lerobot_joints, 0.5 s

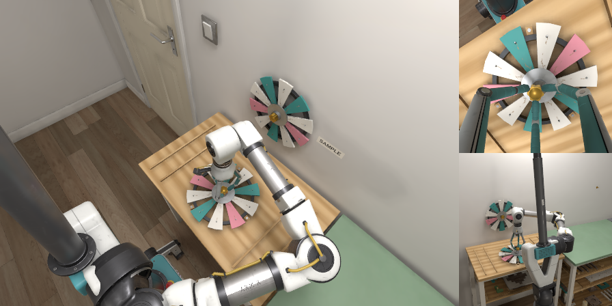R joints 105 32 -78 109 -84 102 -131, 474 -36 66, -1 -1 -100, 88 48 -1, 29, tips 0 -21 199, 18 11 199, -18 10 199. Torso joints 183. Camera 223 -313 867, 40 39 -83, 71 -71 1
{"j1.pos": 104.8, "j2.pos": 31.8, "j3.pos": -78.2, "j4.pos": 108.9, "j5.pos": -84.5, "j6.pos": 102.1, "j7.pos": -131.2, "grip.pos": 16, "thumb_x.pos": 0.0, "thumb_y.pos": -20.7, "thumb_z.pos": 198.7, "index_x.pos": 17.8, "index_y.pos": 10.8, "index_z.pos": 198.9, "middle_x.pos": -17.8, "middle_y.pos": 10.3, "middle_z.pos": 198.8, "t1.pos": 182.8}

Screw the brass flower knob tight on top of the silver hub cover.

{"j1.pos": 104.3, "j2.pos": 30.7, "j3.pos": -78.5, "j4.pos": 107.9, "j5.pos": -85.6, "j6.pos": 101.5, "j7.pos": -133.5, "grip.pos": 8, "thumb_x.pos": 0.0, "thumb_y.pos": -8.3, "thumb_z.pos": 195.2, "index_x.pos": 1.9, "index_y.pos": 0.8, "index_z.pos": 193.1, "middle_x.pos": -1.8, "middle_y.pos": 0.6, "middle_z.pos": 193.1, "t1.pos": 182.8}
